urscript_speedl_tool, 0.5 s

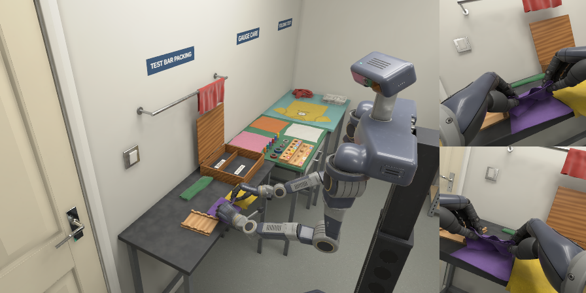R 81 982 1236, -73 67 -12, -66 -65 39, 0, tips 14 42 125, 20 54 126, 2 49 127, -12 47 122, -28 49 109. L 31 983 1151, -25 68 69, 66 64 -39, 0, tips 15 -41 125, 20 -54 126, 4 -51 127, -13 -47 122, -28 -49 109. Base. Camera 1831, 1 48 88, 100 -1 0

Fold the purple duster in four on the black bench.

speedl(in_tool([0.001, -0.016, -0.001, -0.03, 0.00, -0.02]), a=5) # right
rq_move(254) # right
set_thumb([0.000, 0.000, 0.000]) # right
set_index([0.000, 0.000, 0.000]) # right
set_middle([0.000, 0.000, 0.000]) # right
set_ring([0.000, 0.000, 0.000]) # right
set_little([0.000, 0.000, 0.000]) # right
speedl(in_tool([0.002, 0.015, -0.002, 0.04, 0.01, 0.01]), a=5) # left
rq_move(255) # left
set_thumb([0.000, 0.000, 0.000]) # left
set_index([0.000, 0.000, 0.000]) # left
set_middle([0.000, 0.000, 0.000]) # left
set_ring([0.000, 0.000, 0.000]) # left
set_little([0.000, 0.000, 0.000]) # left
set_base([0.000, 0.000, 0.000])
